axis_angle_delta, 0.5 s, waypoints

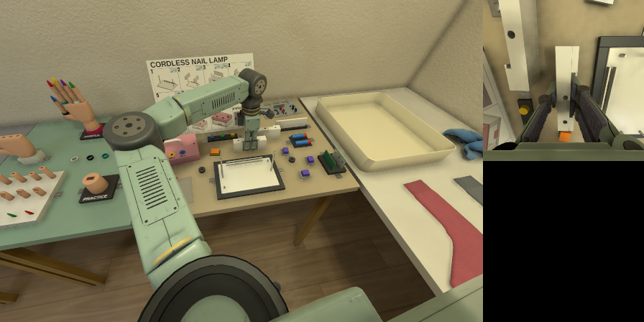R 743 -228 33, 0 0 -100, -99 15 0, 18. Base. Camera 230 -25 544, 63 -21 -75, -31 -95 0

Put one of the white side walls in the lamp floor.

position: -2.0 2.5 10.0; rotation: 0.00 -0.01 1.00 32.6; gripper: 0.0
